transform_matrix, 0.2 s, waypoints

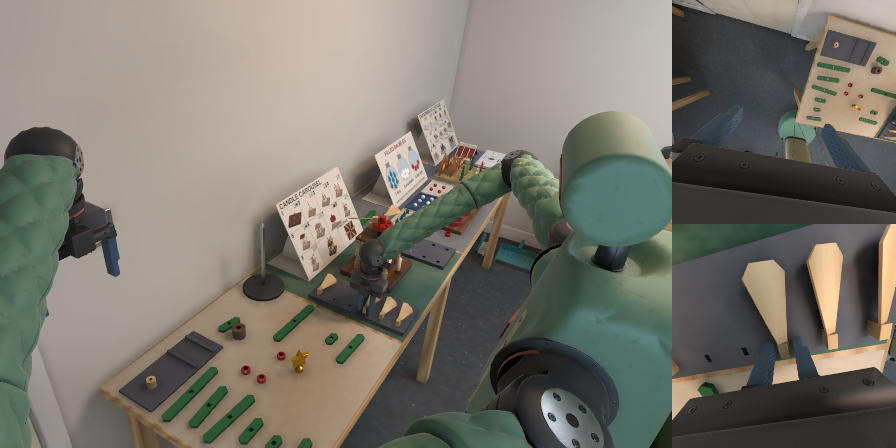R 609 -444 32, 0 5 -100, -100 -3 0, 26. L 741 363 575, 0 0 -100, 0 -100 0, 110. Base. Camera 129 680 1051, 41 -76 -50, -86 -51 6
right matrix: 0.032 -0.999 0.001 0.609 -0.998 -0.032 0.049 -0.444 -0.049 -0.003 -0.999 0.032; gripper: 0.026
left matrix: 1.000 0.000 -0.002 0.741 0.000 -1.000 0.002 0.363 -0.002 -0.002 -1.000 0.575; gripper: 0.110
base: 0.000 0.000 0.000

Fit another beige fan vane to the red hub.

right matrix: 0.032 -0.999 0.001 0.609 -0.998 -0.032 0.049 -0.443 -0.049 -0.003 -0.999 0.033; gripper: 0.000
left matrix: 1.000 0.000 -0.001 0.742 0.000 -1.000 0.002 0.363 -0.001 -0.002 -1.000 0.574
